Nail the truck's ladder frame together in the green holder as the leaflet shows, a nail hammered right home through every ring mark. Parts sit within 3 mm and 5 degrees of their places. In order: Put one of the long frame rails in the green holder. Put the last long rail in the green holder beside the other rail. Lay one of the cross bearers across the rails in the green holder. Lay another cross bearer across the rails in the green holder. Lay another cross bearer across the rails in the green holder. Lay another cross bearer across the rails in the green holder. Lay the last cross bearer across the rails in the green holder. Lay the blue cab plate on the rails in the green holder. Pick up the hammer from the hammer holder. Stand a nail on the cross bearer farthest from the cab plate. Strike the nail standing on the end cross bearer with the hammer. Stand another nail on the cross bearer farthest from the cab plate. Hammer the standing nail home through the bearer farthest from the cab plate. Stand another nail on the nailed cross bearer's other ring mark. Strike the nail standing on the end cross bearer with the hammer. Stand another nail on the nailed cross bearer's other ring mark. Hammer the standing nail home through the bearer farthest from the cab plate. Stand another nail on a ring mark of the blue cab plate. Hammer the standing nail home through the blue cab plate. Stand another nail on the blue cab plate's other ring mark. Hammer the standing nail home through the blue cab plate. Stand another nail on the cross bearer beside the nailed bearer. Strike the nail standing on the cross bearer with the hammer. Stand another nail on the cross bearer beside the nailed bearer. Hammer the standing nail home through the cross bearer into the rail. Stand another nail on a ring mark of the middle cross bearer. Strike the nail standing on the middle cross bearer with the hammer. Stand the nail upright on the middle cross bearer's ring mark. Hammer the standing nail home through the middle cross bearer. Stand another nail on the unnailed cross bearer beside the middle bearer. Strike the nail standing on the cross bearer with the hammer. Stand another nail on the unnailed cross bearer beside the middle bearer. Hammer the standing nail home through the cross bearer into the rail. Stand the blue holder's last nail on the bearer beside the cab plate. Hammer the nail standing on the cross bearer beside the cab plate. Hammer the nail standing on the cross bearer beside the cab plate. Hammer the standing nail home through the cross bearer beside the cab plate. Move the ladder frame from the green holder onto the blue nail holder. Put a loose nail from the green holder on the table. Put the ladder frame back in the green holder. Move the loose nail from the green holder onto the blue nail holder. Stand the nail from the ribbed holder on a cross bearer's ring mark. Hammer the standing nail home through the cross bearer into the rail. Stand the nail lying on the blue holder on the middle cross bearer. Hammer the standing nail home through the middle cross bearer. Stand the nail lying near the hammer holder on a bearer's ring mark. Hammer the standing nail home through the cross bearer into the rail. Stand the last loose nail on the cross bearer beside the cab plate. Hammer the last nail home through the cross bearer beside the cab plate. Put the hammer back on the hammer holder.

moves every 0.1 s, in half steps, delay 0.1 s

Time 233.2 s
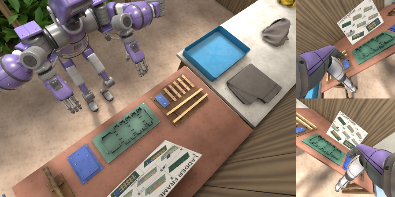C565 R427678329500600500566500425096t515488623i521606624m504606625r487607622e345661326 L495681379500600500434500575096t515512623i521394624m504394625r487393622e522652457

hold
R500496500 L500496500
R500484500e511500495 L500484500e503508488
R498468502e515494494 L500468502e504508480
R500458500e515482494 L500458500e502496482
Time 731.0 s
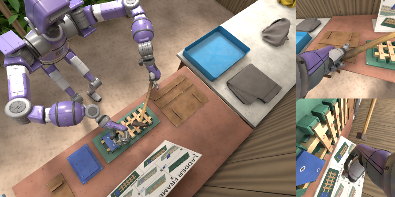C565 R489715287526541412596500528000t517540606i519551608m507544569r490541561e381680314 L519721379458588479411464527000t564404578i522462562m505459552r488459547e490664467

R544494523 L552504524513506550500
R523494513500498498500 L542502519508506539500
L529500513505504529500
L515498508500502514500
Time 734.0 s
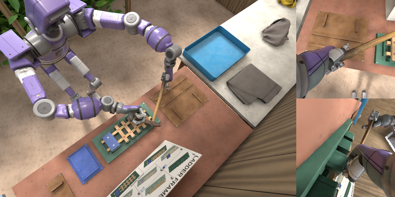C565 R509727318559515421581497559000t517540606i519551608m507544568r490541560e392700322 L531724383432573489427436525000t564404578i522462563m505459552r488459547e490672446

R500510502e502502502
R500512502e502506502
R500514500e500508502
Re500504502 L502498500
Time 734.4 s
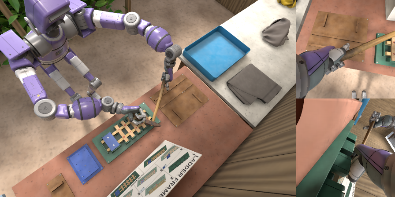C565 R509729318559515420581497559000t517540606i519551608m507544568r490541560e392700323 L531724383432573489427436525000t564404578i522462563m505459552r488459547e490672446

hold
hold
R500498500
hold
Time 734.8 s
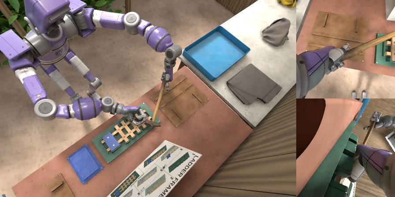C565 R509729318559515421581497559000t517540606i519551608m507544568r490541560e392701323 L531724383432573489427436525000t564404578i522462563m505459552r488459547e490672445

hold
hold
L488510503
L473520505
L471522509496500502500
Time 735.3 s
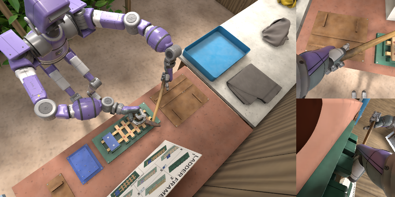C565 R509729318559515421581497559000t517540606i519551608m507544568r490541560e392700323 L529726384432573489427436525000t564404578i522462563m505459552r488459547e491672450

L479514508
L488514503
L496512500498500500500
L500506500500500498500
